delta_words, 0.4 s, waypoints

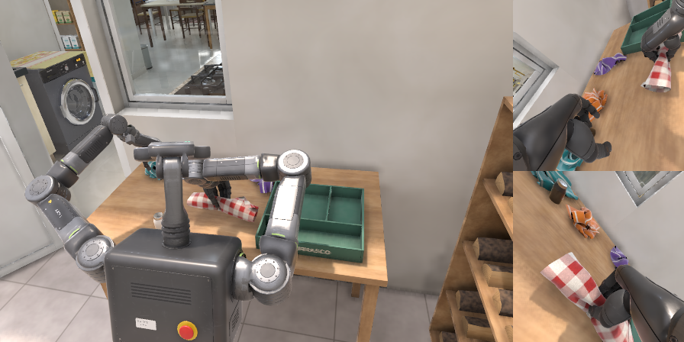R -186 762 1020, 18 98 -3, 15 0 99, 5, tips 15 29 124, 19 49 125, 4 49 125, -13 54 121, -27 49 109. L -422 673 1152, 0 100 0, -84 0 -55, 32, tips 15 -14 124, 15 -79 125, 6 -44 74, -9 -40 66, -21 -39 59. Base. Camera 1605, -3 53 85, 100 6 0

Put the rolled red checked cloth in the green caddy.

R right 1 up 13 near 1 tipright 1 close 5t501519494i500488495m501495497r500500500l500500500 L right 0 open 1t500500500i500500500m500500500r500500499l500500500 B500500500
